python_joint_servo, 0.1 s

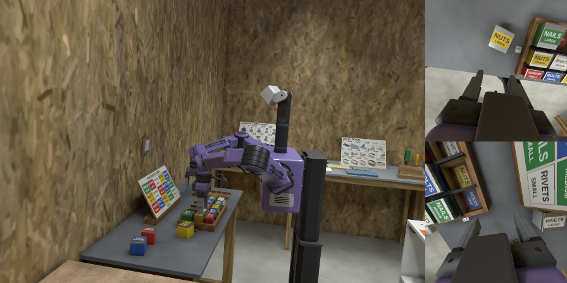R joints 111 57 65 108 -51 -88 -5, 491 -226 88, 2 13 -99, 97 -23 -1, 75. L joints 147 57 40 129 -41 -88 73, 389 223 141, 0 0 -100, -15 -99 0, 56. Torso joints 740. Base. Camera 232 1721 682, 8 -98 -16, -99 -9 5
right.servo_j([1.942, 1.000, 1.133, 1.883, -0.898, -1.531, -0.084])
right.gripper.move(0.075)
left.servo_j([2.561, 0.990, 0.690, 2.251, -0.721, -1.539, 1.271])
left.gripper.move(0.056)
torso.move(0.740)
base.move(0.000, 0.000, 0.000)

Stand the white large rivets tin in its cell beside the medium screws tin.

right.servo_j([1.856, 0.925, 1.171, 1.544, -0.824, -1.523, -0.317])
left.servo_j([2.559, 0.990, 0.689, 2.250, -0.722, -1.539, 1.270])
